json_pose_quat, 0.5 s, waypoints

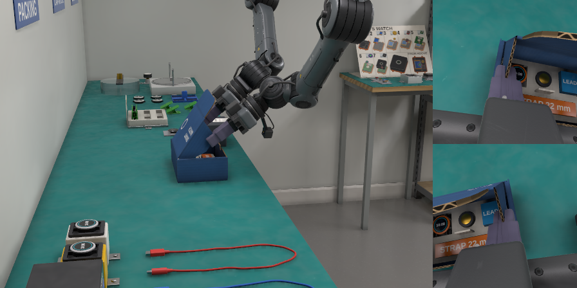R 401 -70 115, 75 4 -66, 3 -100 -2, 2. L 387 120 112, 81 6 -58, 9 -100 2, 2. Base. Camera 496 1607 521, -8 -96 -27, -100 8 -1
{"right": {"position": [0.401, -0.070, 0.115], "rotation": [0.017, -0.911, -0.011, -0.412], "gripper": 0.002}, "left": {"position": [0.387, 0.120, 0.112], "rotation": [0.013, -0.888, -0.046, -0.456], "gripper": 0.002}, "base": [0.000, 0.000, 0.000]}

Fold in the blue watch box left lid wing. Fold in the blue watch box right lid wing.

{"right": {"position": [0.402, -0.070, 0.115], "rotation": [0.017, -0.911, -0.010, -0.413], "gripper": 0.014}, "left": {"position": [0.387, 0.120, 0.111], "rotation": [0.012, -0.890, -0.046, -0.454], "gripper": 0.000}}
